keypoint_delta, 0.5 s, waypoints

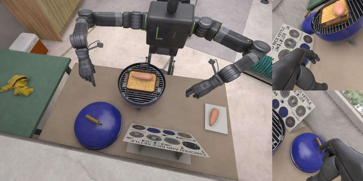R -274 670 430, 0 100 0, 15 0 -99, 57, tips 15 -2 124, 15 96 126, 7 44 74, -10 40 66, -22 39 59. L 336 747 361, 3 100 8, 95 -6 31, 65, tips 15 -7 124, 24 -87 126, 7 -87 125, -10 -40 66, -22 -39 59. Base. Camera 973, -3 89 45, 100 3 0

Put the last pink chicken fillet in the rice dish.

R500500500501500495499500504t500501500i500499500m500500500r500500500l500500500 L597568463505503454488497521t500500500i500500500m500500500r500500500l500500500 B500500500
